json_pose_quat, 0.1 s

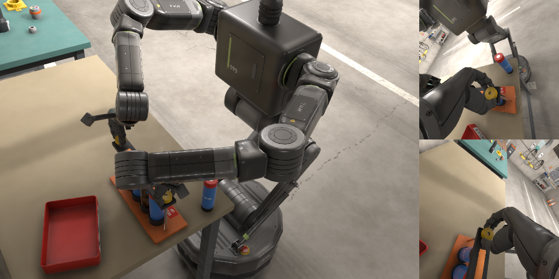R 486 -61 176, 0 0 -100, -22 -98 0, 22, tips 16 27 124, 24 63 125, 7 66 125, -10 40 62, -21 39 56. L 493 183 175, 0 0 -100, 89 45 0, 24, tips 15 -28 123, 25 -67 125, 6 -67 125, -10 -40 62, -21 -39 56. Base. Camera 805 651 925, -49 -52 -69, -78 62 9
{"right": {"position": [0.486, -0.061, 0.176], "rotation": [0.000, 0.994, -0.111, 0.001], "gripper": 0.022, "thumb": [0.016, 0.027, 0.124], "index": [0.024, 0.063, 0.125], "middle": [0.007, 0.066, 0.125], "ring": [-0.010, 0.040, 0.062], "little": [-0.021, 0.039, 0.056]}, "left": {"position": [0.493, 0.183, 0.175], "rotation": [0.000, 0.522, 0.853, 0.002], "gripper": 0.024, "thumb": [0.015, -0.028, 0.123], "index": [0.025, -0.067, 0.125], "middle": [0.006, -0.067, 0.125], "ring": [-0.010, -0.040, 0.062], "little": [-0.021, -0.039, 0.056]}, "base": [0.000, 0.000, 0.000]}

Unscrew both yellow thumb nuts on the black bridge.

{"right": {"position": [0.487, -0.061, 0.177], "rotation": [0.001, 0.991, 0.137, 0.000], "gripper": 0.008, "thumb": [0.017, 0.045, 0.119], "index": [0.023, 0.055, 0.123], "middle": [0.006, 0.055, 0.122], "ring": [-0.010, 0.040, 0.060], "little": [-0.020, 0.040, 0.054]}, "left": {"position": [0.493, 0.183, 0.176], "rotation": [-0.001, 0.295, 0.955, 0.001], "gripper": 0.009, "thumb": [0.017, -0.044, 0.119], "index": [0.022, -0.056, 0.122], "middle": [0.006, -0.057, 0.122], "ring": [-0.010, -0.040, 0.060], "little": [-0.020, -0.039, 0.054]}}
